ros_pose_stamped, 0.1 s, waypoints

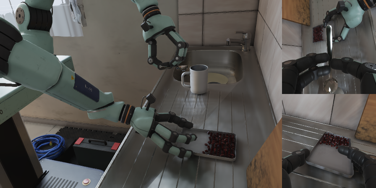R 780 -50 22, 92 13 -37, 18 -98 10, 85, tips 0 -59 176, 15 30 176, -15 69 177. L 711 104 179, 42 -37 -83, -88 4 -47, 0, tips 0 13 159, 15 -8 160, -15 -8 160. Camera 865 -605 469, -32 82 -47, 94 31 -11
right_pose: {position: {x: 0.7805, y: -0.0496, z: 0.0224}, orientation: {x: -0.822, y: -0.104, z: -0.560, w: 0.009}}
right_gripper: {position: 0.0854}
right_thumb: {thumb_x: 0.0000, thumb_y: -0.0586, thumb_z: 0.1764}
right_index: {index_x: 0.0152, index_y: 0.0302, index_z: 0.1757}
right_middle: {middle_x: -0.0152, middle_y: 0.0685, middle_z: 0.1773}
left_pose: {position: {x: 0.7114, y: 0.1041, z: 0.1794}, orientation: {x: -0.630, y: 0.719, z: -0.291, w: 0.038}}
left_gripper: {position: 0.0000}
left_thumb: {thumb_x: 0.0000, thumb_y: 0.0133, thumb_z: 0.1587}
left_index: {index_x: 0.0152, index_y: -0.0083, index_z: 0.1603}
left_middle: {middle_x: -0.0152, middle_y: -0.0078, middle_z: 0.1598}

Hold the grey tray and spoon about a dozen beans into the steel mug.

right_pose: {position: {x: 0.7801, y: -0.0508, z: 0.0217}, orientation: {x: -0.822, y: -0.105, z: -0.560, w: 0.009}}
right_gripper: {position: 0.0699}
right_thumb: {thumb_x: 0.0000, thumb_y: -0.0345, thumb_z: 0.1744}
right_index: {index_x: 0.0152, index_y: 0.0298, index_z: 0.1759}
right_middle: {middle_x: -0.0152, middle_y: 0.0295, middle_z: 0.1753}
left_pose: {position: {x: 0.7116, y: 0.1039, z: 0.1798}, orientation: {x: -0.630, y: 0.719, z: -0.291, w: 0.038}}
left_gripper: {position: 0.0005}
left_thumb: {thumb_x: 0.0000, thumb_y: 0.0115, thumb_z: 0.1579}
left_index: {index_x: 0.0152, index_y: -0.0075, index_z: 0.1604}
left_middle: {middle_x: -0.0152, middle_y: -0.0056, middle_z: 0.1584}
